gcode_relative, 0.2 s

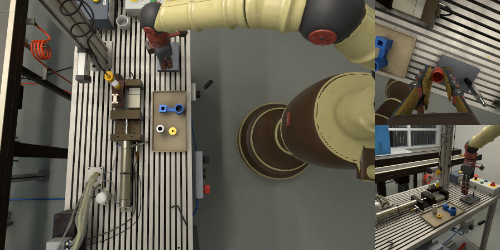R 750 -114 98, -1 2 -100, 53 -85 -2, 26. Camera 610 251 985, 2 -15 -99, -99 -14 0

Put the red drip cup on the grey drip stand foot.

G91 G1 X1.0 Y-25.5 Z-9.4 A0.0 B-0.4 C-0.6 S0.0
